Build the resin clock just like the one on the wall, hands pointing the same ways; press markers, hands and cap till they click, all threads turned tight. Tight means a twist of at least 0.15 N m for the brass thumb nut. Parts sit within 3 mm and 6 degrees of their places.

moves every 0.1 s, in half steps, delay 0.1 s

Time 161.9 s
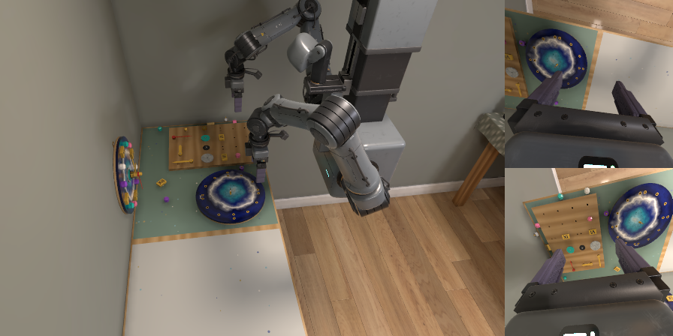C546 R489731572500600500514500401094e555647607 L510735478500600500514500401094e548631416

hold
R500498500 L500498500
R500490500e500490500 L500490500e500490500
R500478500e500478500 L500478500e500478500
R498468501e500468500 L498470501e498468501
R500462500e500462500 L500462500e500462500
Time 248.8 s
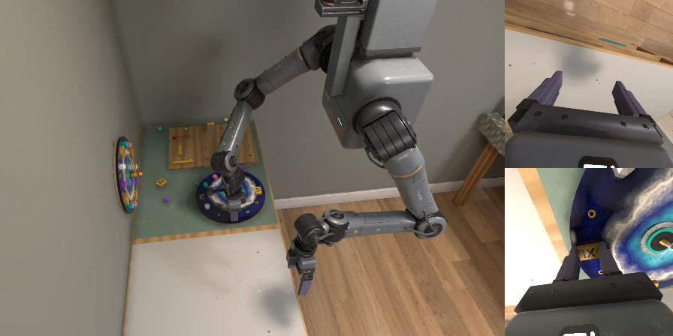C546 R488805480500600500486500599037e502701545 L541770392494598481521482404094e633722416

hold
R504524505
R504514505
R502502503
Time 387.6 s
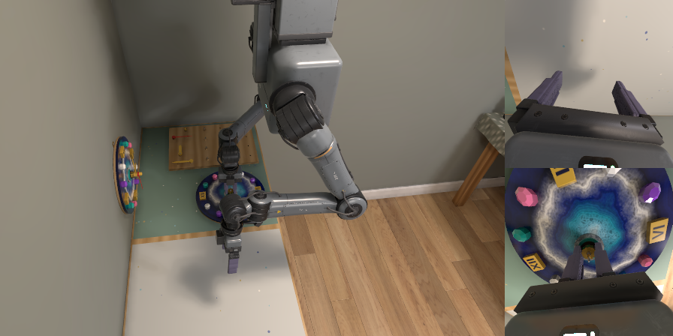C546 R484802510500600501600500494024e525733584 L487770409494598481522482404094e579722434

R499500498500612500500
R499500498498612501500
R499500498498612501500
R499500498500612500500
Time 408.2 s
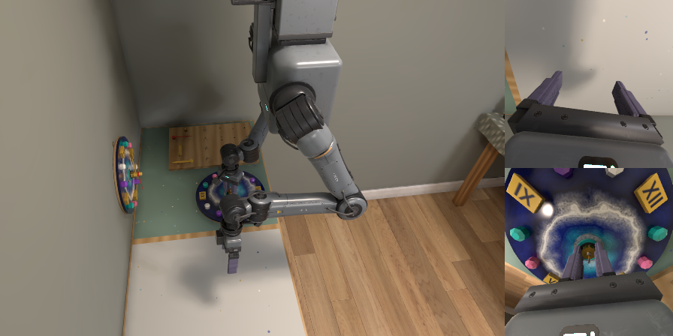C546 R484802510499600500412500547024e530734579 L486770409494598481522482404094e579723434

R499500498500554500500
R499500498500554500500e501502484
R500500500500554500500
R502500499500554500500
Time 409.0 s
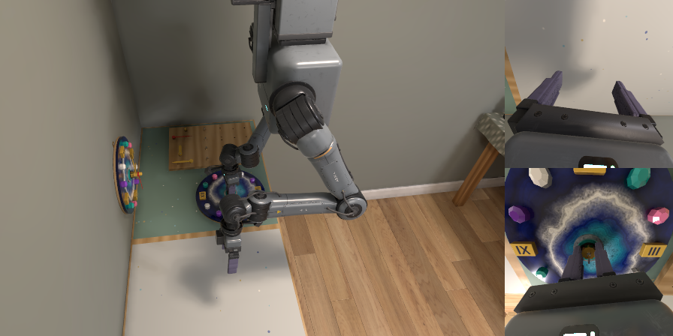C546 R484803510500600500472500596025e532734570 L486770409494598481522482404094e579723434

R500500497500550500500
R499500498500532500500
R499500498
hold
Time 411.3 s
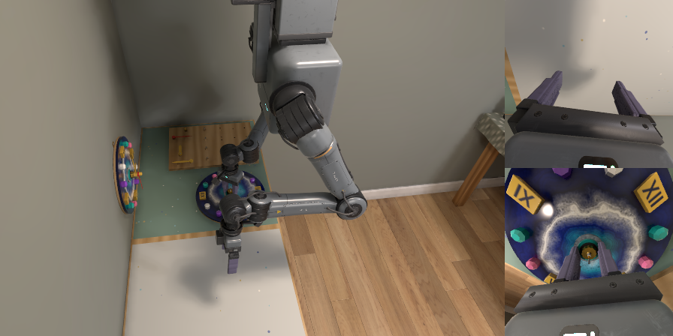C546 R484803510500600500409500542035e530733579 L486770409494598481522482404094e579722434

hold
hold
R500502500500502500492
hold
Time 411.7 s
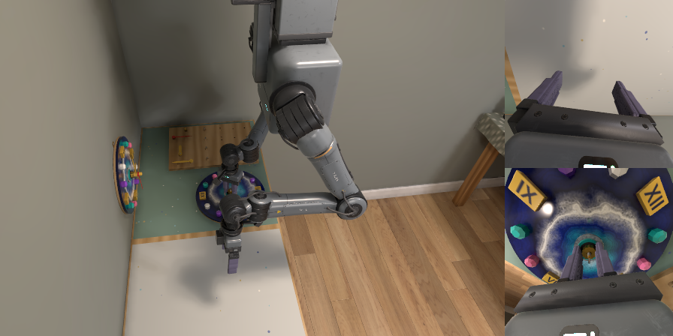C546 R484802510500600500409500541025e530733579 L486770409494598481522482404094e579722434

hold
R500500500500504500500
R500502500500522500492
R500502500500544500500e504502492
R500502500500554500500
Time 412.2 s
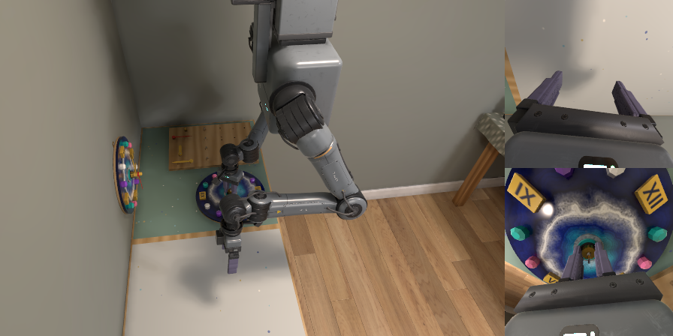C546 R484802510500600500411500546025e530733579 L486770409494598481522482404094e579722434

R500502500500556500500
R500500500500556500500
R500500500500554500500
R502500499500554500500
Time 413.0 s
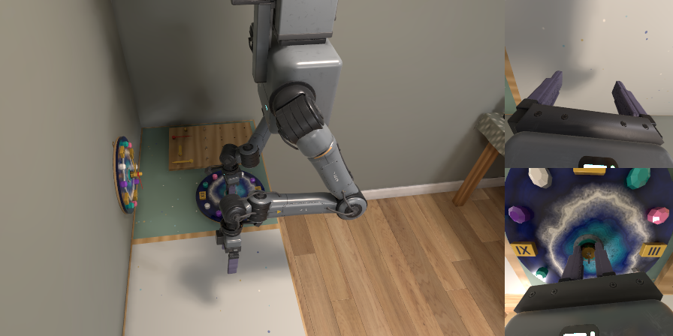C546 R484803510500600500472500596024e533734570 L486770409494598481522482404094e579722434

R499500498500552500500
R499500498498532501500
R499500498500512500500
hold
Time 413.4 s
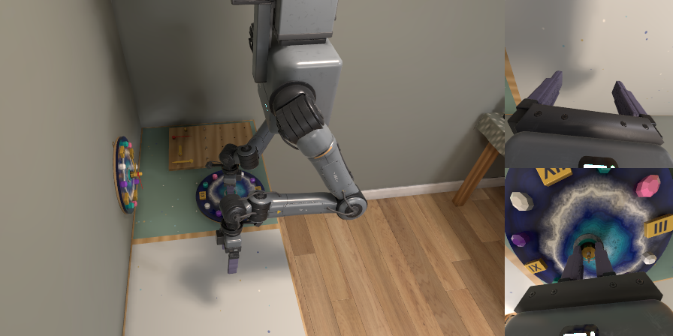C546 R484803511500600500504500600025e537733565 L486770409494598481522482404094e579722434

hold
R499500498500500500516
hold
hold
hold
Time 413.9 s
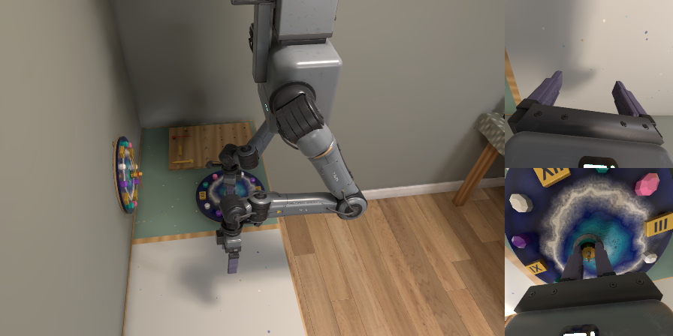C546 R484803511500600500505500600029e536733564 L486770409494598481522482404094e579722434

hold
hold
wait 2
R500496500500486500500e483504518
R499488498498470501500e457508542
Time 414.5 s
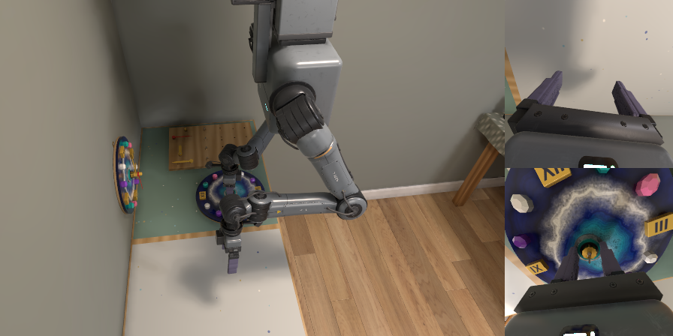C546 R484803510500600500505500600041e536733564 L486770409494598481522482404094e579722434

R497480500498454501500e425508571
R498472501500442500500e414502582
R500460503500436500500e413492575
R496452505499434498492e427488559
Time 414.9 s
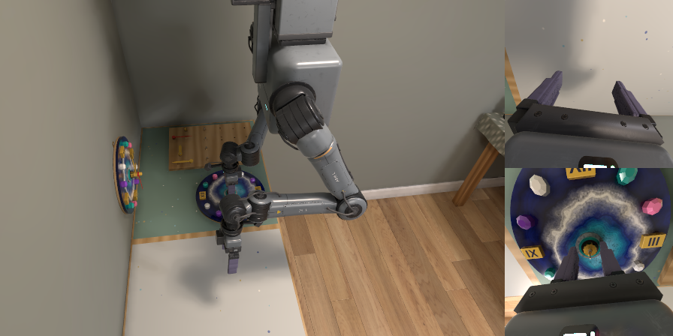C546 R483799510499600500473500596041e522735578 L486770409494598481522482404094e579723434

R473460528500436497500e467488547
R447470552500438500500
R430482570500446500500
R419492578500456500500
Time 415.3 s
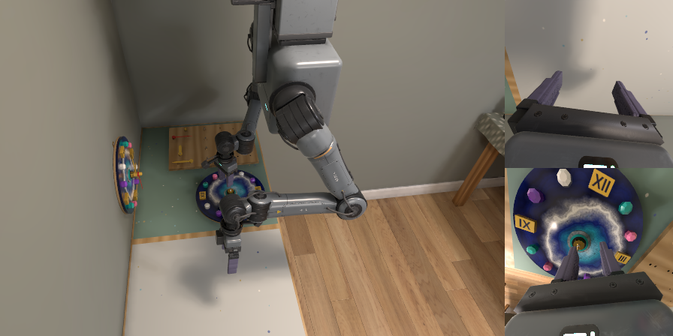C546 R477790516500600500431500572034e514732589 L486770409494598481522482404094e579723434

R414496582500460500500
R415498583500460500500
R415502583501460502500
R412504583501462502500
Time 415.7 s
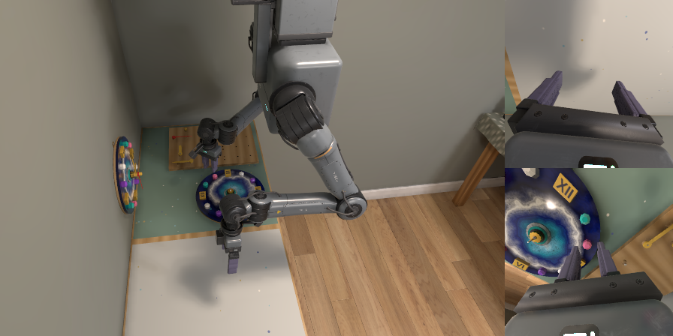C546 R459788534501600499411501546033e523733586 L486770409494598481522482404094e579723434

R412504583501462502500
R412504583501462502500
R414506582501464502500
R414510579500464500500
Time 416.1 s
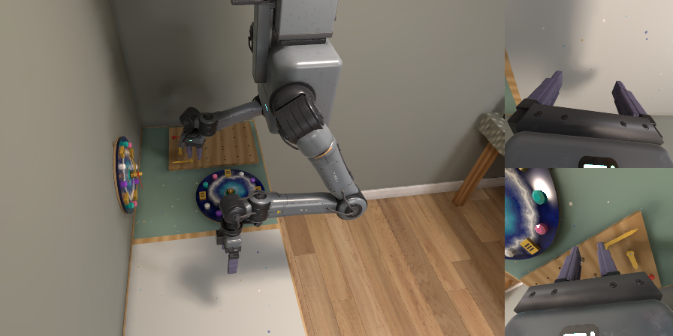C546 R440789553500600500402501519033e522735576 L486770409494598481522482404094e579723434

R421520574500466500500
R432528563501472502500
R460532537501482502500
R482528513
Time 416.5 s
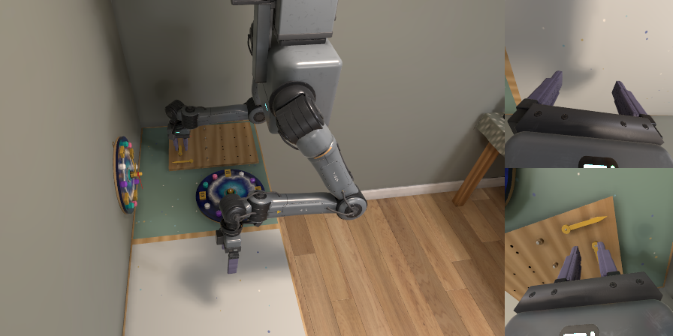C546 R424794569501600499400501494033e510736567 L486770409494598481522482404094e579723434

R496518501
hold
hold
hold
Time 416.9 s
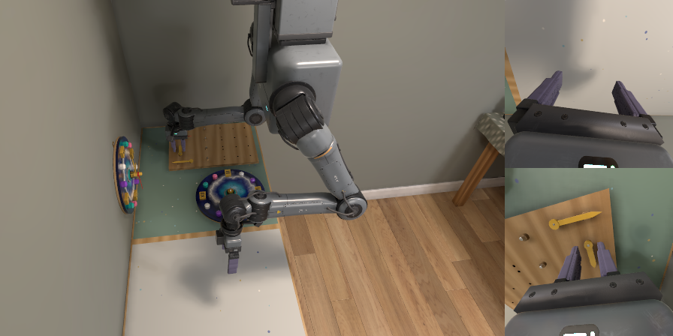C546 R422798571500600500400500491033e508736565 L486770409494598481522482404094e579723434

hold
R500516500500494500500
R502532499500490500500
R502532499
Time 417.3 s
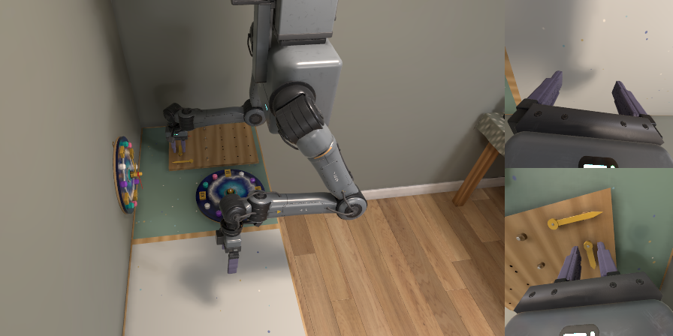C546 R422800571500600500401500488033e508736564 L486770409494598481522482404094e579723434

R500522500501498502500
R500510500
hold
hold
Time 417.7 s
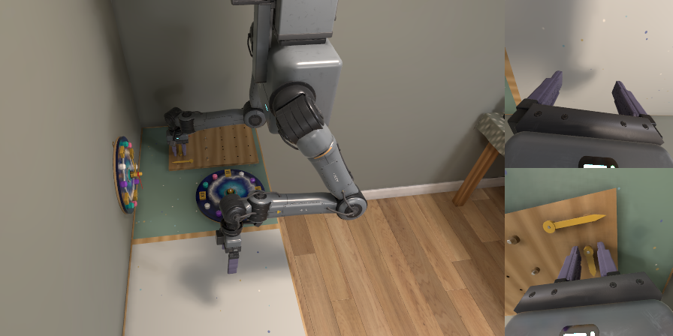C546 R422804570500600500401500486033e508736561 L486770409494598481522482404094e579723434

R500500500500500500467
hold
hold
hold
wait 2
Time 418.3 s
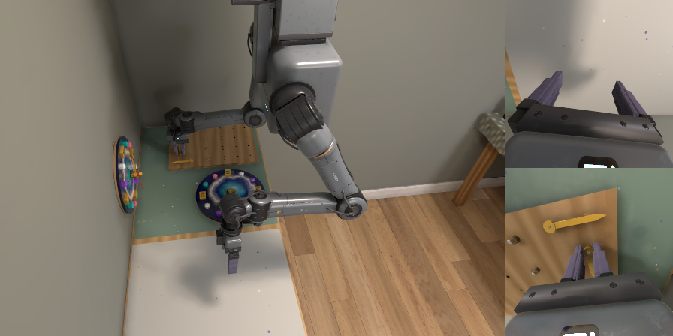C546 R422804570500600500401500486017e508736561 L486770409494598481522482404094e579723434

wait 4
R500500503
hold
hold
hold
R500486500
R503470498
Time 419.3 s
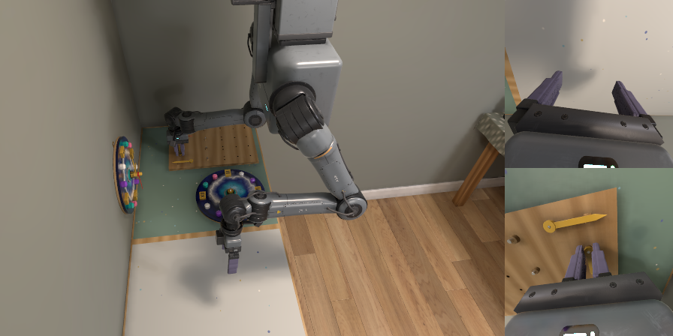C546 R422804571500600500401500486017e508736561 L486770409494598481522482404094e579723434

R518454484
R536446465
R558456444
R572470429
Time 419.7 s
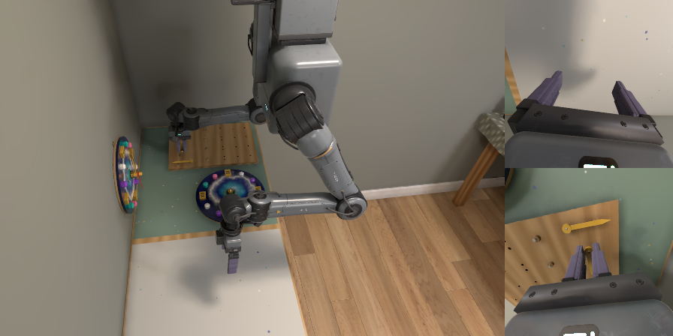C546 R427793565499600501401499486017e513736567 L486770409494598481522482404094e579723434

R580478423
R581482422
R580486420
R579488421
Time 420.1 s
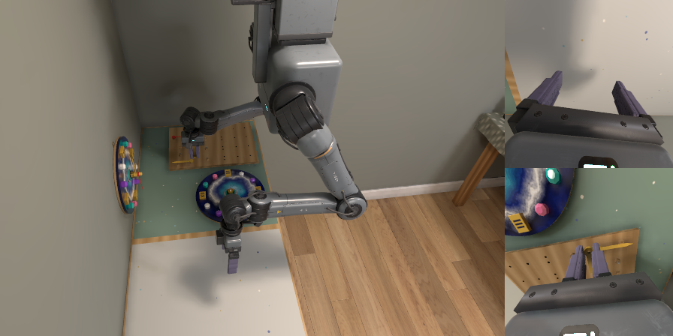C546 R445789549499600501401500486017e525735577 L486770409494598481522482404094e579723434

R579488421
R579490421497498500500
R580492420
R580492420
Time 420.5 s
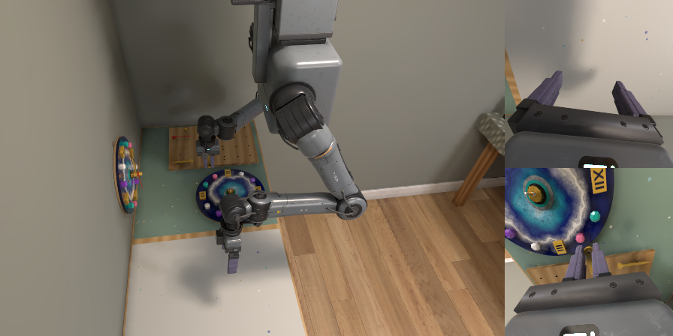C546 R462786531499600500401499486017e526732588 L486770409494598481522482404094e579723434

R579494421
R575500424
R563510438
R545520454
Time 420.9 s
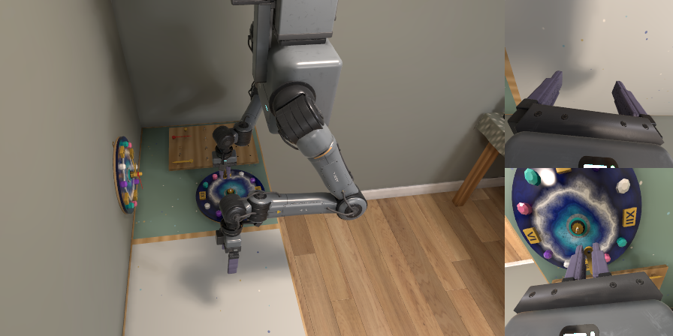C546 R480786515499600500401499486017e518731593 L486770409494598481522482404094e579723434

R522524473
R506522491500500500500
R500514500
hold
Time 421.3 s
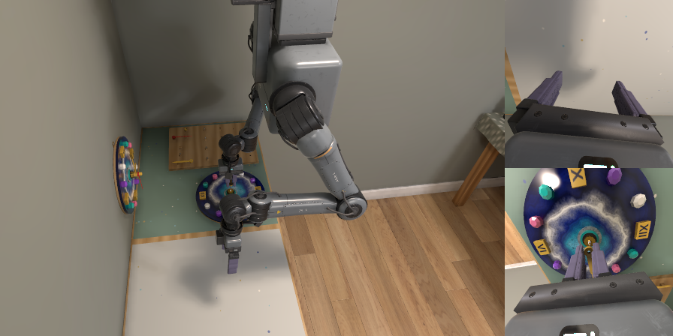C546 R484791511500600500401500486017e518732590 L486770409494598481522482404094e579723434

hold
hold
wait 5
R498506501
R497512500502498499500
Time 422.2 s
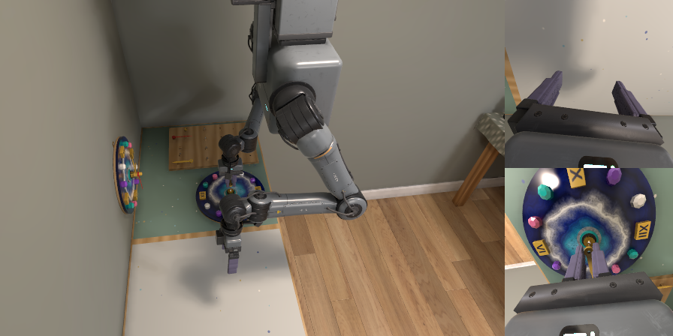C546 R484791510500600500401500486017e518732589 L486770409494598481522482404094e579723434

R499518498
R500522500
R501522502
R502520499
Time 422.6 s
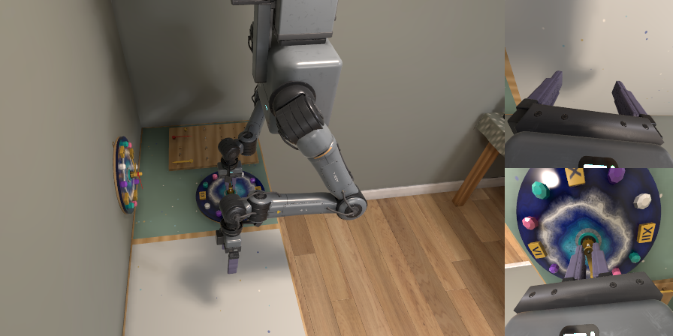C546 R484795510500600501401500485017e521733587 L486770409494598481522482404094e579723434

R500516500
R500510500
R500506500
R500506500
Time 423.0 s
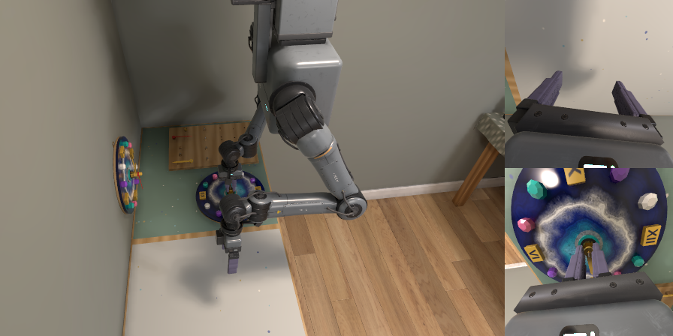C546 R484798510500600501401500485017e525733585 L486770409494598481522482404094e579723434

hold
hold
hold
R501508502
R501516502
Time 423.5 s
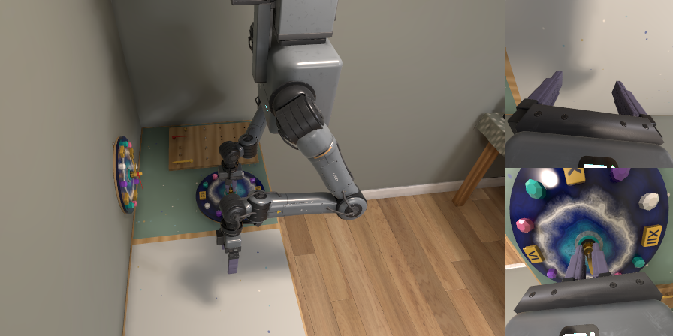C546 R484799510500600501401500485017e525733585 L486770409494598481522482404094e579723434

R501516502
R502518503
hold
R501516502
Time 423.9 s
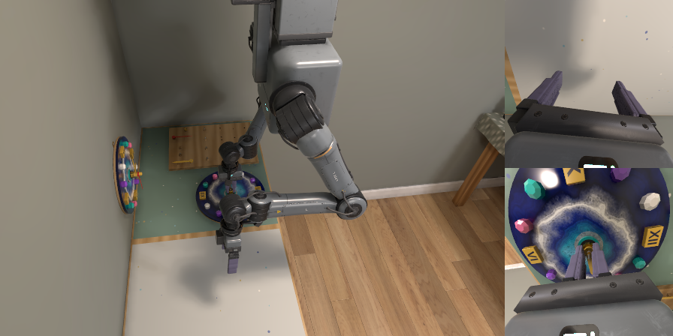C546 R484800510500600500401500485017e527733584 L486770409494598481522482404094e579722434

R501508502
R500500500
hold
hold
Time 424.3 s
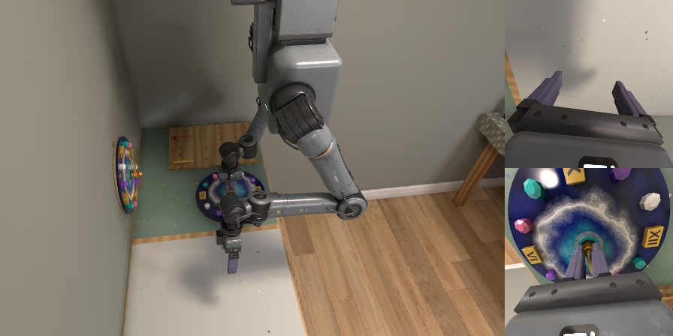C546 R484800510500600500401500485017e526733584 L486770409494598481522482404094e579723434

R500500500500500500516
hold
hold
hold
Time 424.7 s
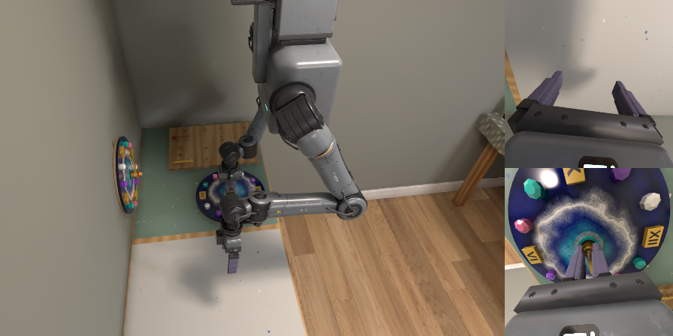C546 R484800510500600500401500485021e526733584 L486770409494598481522482404094e579723434

hold
hold
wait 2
R500486500
R498468504500498500500
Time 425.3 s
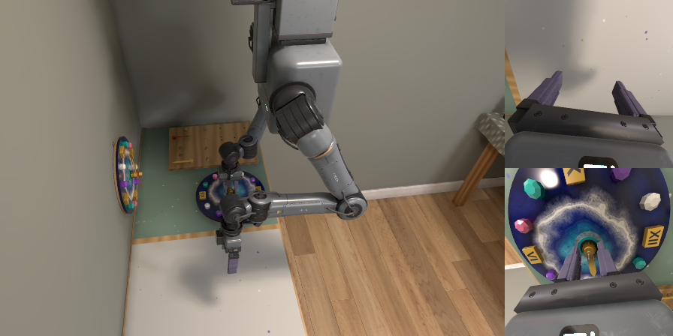C546 R484799510500600500401500485033e526733584 L486770409494598481522482404094e579723434

R482450519500486500500
R465442534500470500500
R450456550500452500500
R438476561500440500500
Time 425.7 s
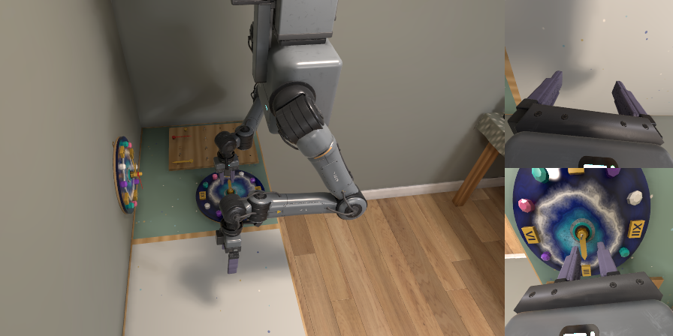C546 R478788516500600500405500469033e520732590 L486770409494598481522482404094e579723434

R434490569500436500500
R431496569500436500500
R431500569500436500500
R430502570500436500500
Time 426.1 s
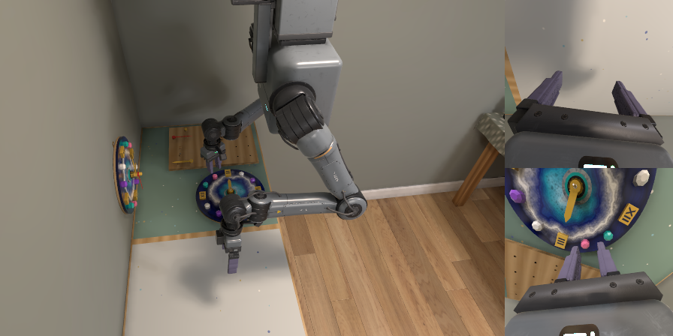C546 R464786530500600500430500428033e531731588 L486770409494598481522482404094e579723434

R431506569501436502500
R431508569501436502500
R431512569501436502500
R431516569501436502500
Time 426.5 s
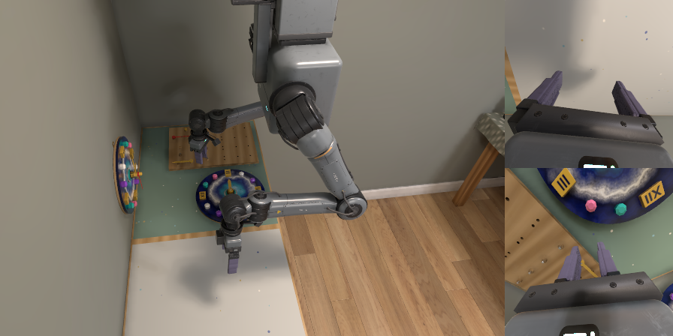C546 R449788546500600500472500404033e534733576 L486770409494598481522482404094e579723434

R438528561500442500500
R448538551500450500500
R468538531501470502500
R487530512501488502500
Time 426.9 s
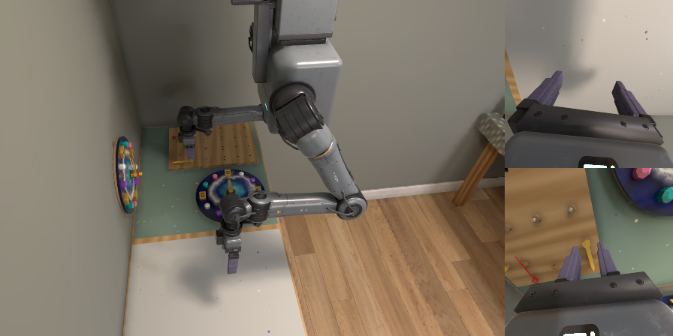C546 R437794558500600499511499401033e527735566 L486770409494598481522482404094e579723434

R498516501
hold
R500500500
hold
